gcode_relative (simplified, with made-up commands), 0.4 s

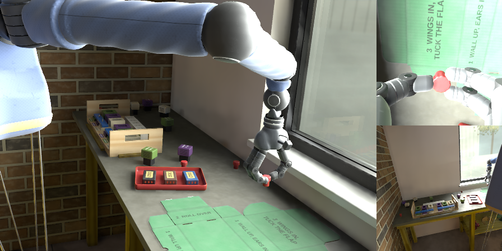R 608 -675 992, 1 0 -100, -92 40 -1, 15, tips 0 -19 157, 15 18 159, -15 19 160. Base. Camera -478 -1319 1518, 71 65 -28, 69 -72 6

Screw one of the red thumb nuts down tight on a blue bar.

G91 G1 X2.4 Y70.8 Z3.3 A0.0 B0.2 C16.2 S0.0
M100 (thumb) 0.0 -1.0 1.0
